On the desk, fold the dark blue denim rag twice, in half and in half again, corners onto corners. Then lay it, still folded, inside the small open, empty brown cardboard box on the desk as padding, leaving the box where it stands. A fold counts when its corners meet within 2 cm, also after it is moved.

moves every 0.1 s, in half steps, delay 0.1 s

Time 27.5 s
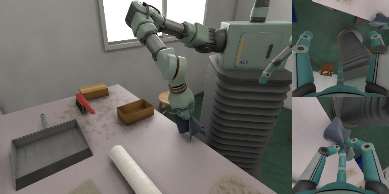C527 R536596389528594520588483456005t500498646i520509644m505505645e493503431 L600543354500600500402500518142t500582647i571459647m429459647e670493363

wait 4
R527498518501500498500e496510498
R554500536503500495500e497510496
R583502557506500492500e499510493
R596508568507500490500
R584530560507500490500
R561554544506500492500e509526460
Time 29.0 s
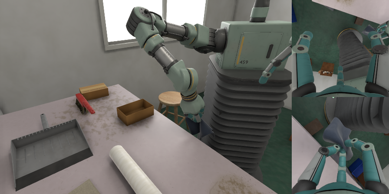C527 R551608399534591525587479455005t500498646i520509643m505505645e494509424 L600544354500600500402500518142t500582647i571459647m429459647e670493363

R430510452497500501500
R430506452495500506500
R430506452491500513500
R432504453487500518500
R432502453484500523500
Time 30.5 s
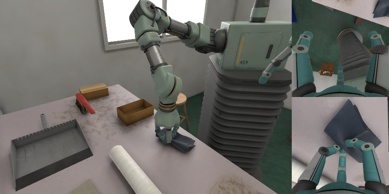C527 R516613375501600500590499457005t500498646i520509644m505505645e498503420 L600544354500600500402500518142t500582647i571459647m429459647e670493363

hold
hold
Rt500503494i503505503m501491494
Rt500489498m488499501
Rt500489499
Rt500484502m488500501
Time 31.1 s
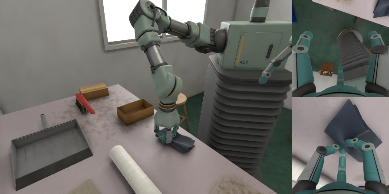C527 R516613374500600500590500457009t500494645i522511645m504505644e498503420 L600543354500600500402500518142t500582647i571459647m429459647e670493363

Rm490503500
Rm490505500
Rm488506502
Rm490505502
hold
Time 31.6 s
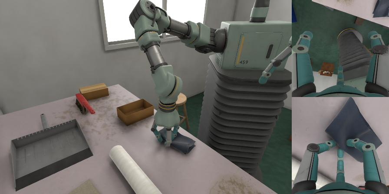C527 R516613374500600500590500457027t500478647i523513646m486508645e498503420 L600543354500600500402500518142t500582647i571459647m429459647e670493363

hold
hold
R500480500
R500462500
R506442496500506500500
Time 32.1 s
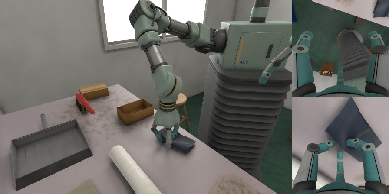C527 R516612374500600500590500457031t500478647i523513646m480511646e498503420 L600544354500600500402500518142t500582647i571459647m429459647e670493363

R520428492500512500500
R545422486500524500500
R556430486500528500500
R546454489
R527474495
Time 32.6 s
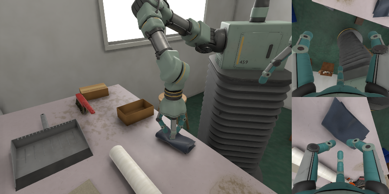C527 R521600372500600500585500447032t500478647i523513646m480511646e501495422 L600543354500600500402500518142t500582647i571459647m429459647e670493363

hold
R504494502500502500500
hold
hold
hold
R531508509496502496500
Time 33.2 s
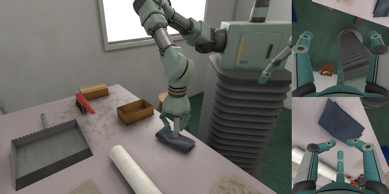C527 R523598372500600500583500444032t500478647i523513646m480511646e502493421 L600543354500600500402500518142t500582647i571459647m429459647e670493363

R560520514492504489500
R594536522488506483500
R612544526487508480500e494538477
R607550527487508482500e487554476
R591550523488506483500e467588490
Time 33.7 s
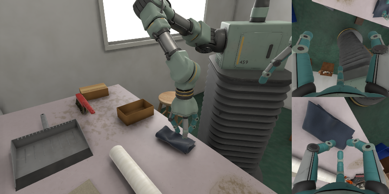C527 R534603374507600495581492442032t500478647i523513646m480511646e502495419 L600543354500600500402500518142t500582647i571459647m429459647e670493363

R559548516e460600500
R530542511495504493500e460596509
R511534505e476572504
R504524502e486548502
Re494528499
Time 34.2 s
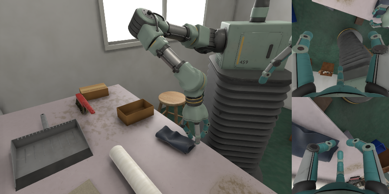C527 R546612376514598490578483441032t500478647i523513646m480511646e496511419 L600543354500600500402500518142t500582647i571459647m429459647e670493363

hold
Rt500499500
hold
hold
R502500496
R502500492
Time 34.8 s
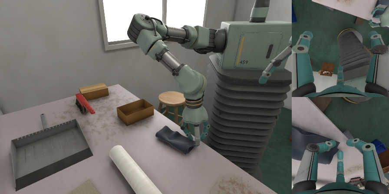C527 R546614376514598489578482440031t500478646i523513646m480511646e495514419 L600543354500600500402500518142t500582647i571459647m429459647e670493363

R501500485
R501500480
R502500479
R502500479
R503500481
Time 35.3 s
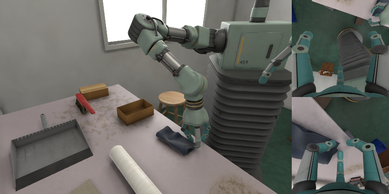C527 R546614373514598489578482440031t500479646i523513646m480511646e496514418 L600543354500600500402500518142t500582647i571459647m429459647e670493363

R501500485e513494482
R501500489e512492484
Re507494490
hold
hold
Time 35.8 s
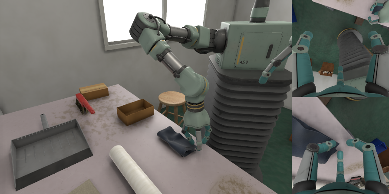C527 R546614371514598489578482440031t500479646i523513646m480511646e498513415 L600543354500600500402500518142t500582647i571459647m429459647e670493363

hold
R504484502t500487501i505503500m492505500
R504470506502498501500t500476500i513507500m484509500
R500458522502490505500t500465499i519511500m479513500
R494454544504480509500t500470499i523513500m476514500
R484464572507466517500t500480500i521512500m478513500
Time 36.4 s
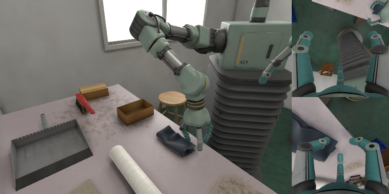C527 R546611371513599490579483441064t500456646i533519647m467519647e498510416 L600544354500600500402500518142t500582647i571459647m429459647e670493363

R476476593512456521500t500492501
R476486593513456522500
R479492579511462519500
R487494554507474513500
hold
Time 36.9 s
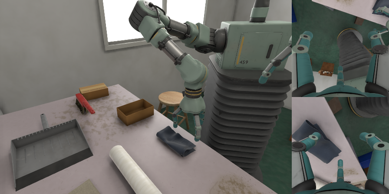C527 R542606386503600498592496462109t500437647i554531647m446532647e497503421 L600543354500600500402500518142t500582647i571459647m429459647e670493363

hold
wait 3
Rt500498500i498499500m498501500
hold
hold
Ri499499500
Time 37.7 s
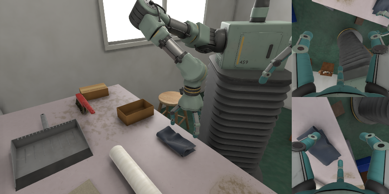C527 R541606390500600500595500468111t500435647i553530647m444533647e498502422 L600543354500600500402500518142t500582647i571459647m429459647e670493363

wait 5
R501506503t500503500m502499500
R503516504499502502500t500507500i495497500m507496500
R503528504501504503500t500502500i502501500m502499500
R503534504
R500536500500504500500
R498534499500502500500
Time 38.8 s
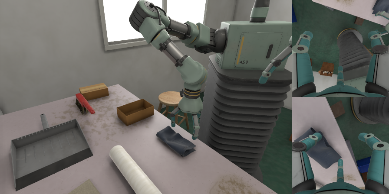C527 R541610390500600500594500467106t500439647i552530647m447531647e498504420 L600543354500600500402500518142t500582647i571459647m429459647e670493363

R498526499
R500518500
hold
hold
R501504503
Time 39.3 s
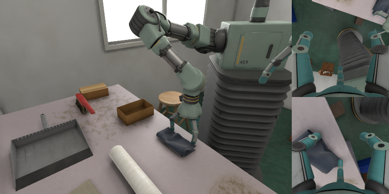C527 R540615390500600500594500466108t500438647i554531647m446531647e498508418 L600543354500600500402500518142t500582647i571459647m429459647e670493363

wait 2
R502498501500500500500
hold
Rm499500500
hold
R502498501500500500500
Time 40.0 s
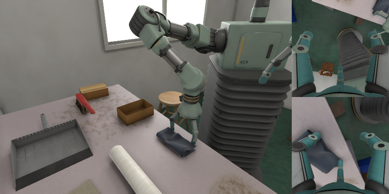C527 R540615390499600499594500466108t500438647i554531647m446531647e498508418 L600544354500600500402500518142t500582647i571459647m429459647e670493363

Rt500500499
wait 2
Rt500495500i504503500m494503500
Rt500489500i508505500m490506500
Rt500489500i507504500m489506499
Rt500492500m492505499
Rt500499500
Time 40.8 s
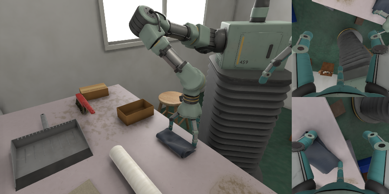C527 R540615389499600499594500466128t500427646i561535647m436536646e497508418 L600543354500600500402500518142t500582647i571459647m429459647e670493363

Rt500503501m501499500
R503496504m504498501
hold
Rt500501500i499499500
Rt500506501i493496502m507496502
Rt500511501i486492502m514492502
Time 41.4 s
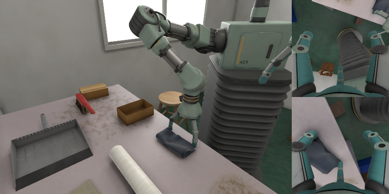C527 R540615390499600499594500466126t500429647i561535647m437536647e497508418 L600543354500600500402500518142t500582647i571459647m429459647e670493363

Rt500512501i484491501m517490502
Rt500507500i490494500m510494501
Ri497499500m504498500
Rt500502499i501501499m501500499
Rm500500499
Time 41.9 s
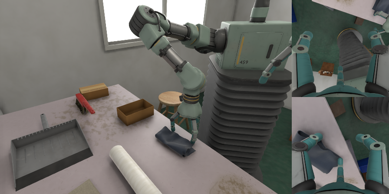C527 R540615390499600499594500466096t500441648i546526648m451528649e497508418 L601543354500600500402500518142t500582647i571459647m429459647e670493363

Rt500502499
Rt500503500i499499499m501499499
Rt500502500i500500499
R502494501502500501500i500500499
R503488504503500499500t500501500
R503476504
R504468504503500499500
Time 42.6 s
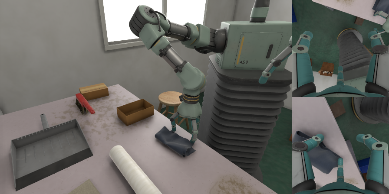C527 R540614390499600499594500466093t500445647i546527647m452528647e498507418 L600543354500600500402500518142t500582647i571459647m429459647e670493363

R504466504503500499500t500492499i507504500m494503499
R504470504t500484499i515508500m487508499
R503480504t500485500i514508500m487507500
hold
Rm497502500
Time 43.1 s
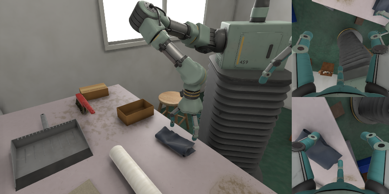C527 R541609390500600501594500466119t500432646i558534647m442534647e498504420 L600543354500600500402500518142t500582647i571459647m429459647e670493363

hold
hold
hold
Rt500507500i494496500m506496500
Rt500511500i487493501m509494500
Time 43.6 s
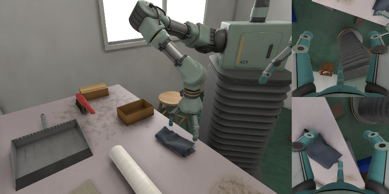C527 R540609390500600501594500466125t500429647i561535647m439535647e498504421 L600543354500600500402500518142t500582647i571459647m429459647e670493363

Rt500511500i487493501m509495500
Rt500508500i489494500m506497500
hold
Rt500501500
hold
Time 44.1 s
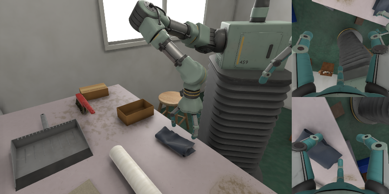C527 R540609390500600501594500466097t500443647i546527647m449530647e498504421 L600543354500600500402500518142t500582647i571459647m429459647e670493363

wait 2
R497506501500494500500
R493516501500488500500
R488526501498482499500
R488532501497482501500
R492528503
